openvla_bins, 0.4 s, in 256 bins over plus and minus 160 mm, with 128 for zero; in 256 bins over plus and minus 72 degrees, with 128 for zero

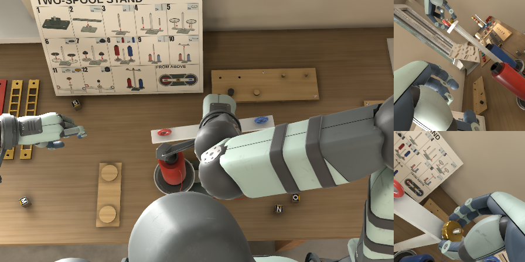R 29 -9 827, 1 35 94, 7 -93 35, 27, tips 13 19 104, 21 58 105, 6 59 106, -8 36 46. L -250 20 915, 42 22 88, -88 35 33, 23, tips 14 -14 91, 14 -64 91, 5 -36 62, -8 -34 55. Base. Camera 1935, -1 -35 -94

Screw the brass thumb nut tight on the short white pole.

129 127 127 128 100 52 109 128 125 128 128 131 128 128 131 128 128 127 130 129 128 128 128 128 128 75 128 128 128 128 128 128 128 128 128 128 128 128 128 128 128
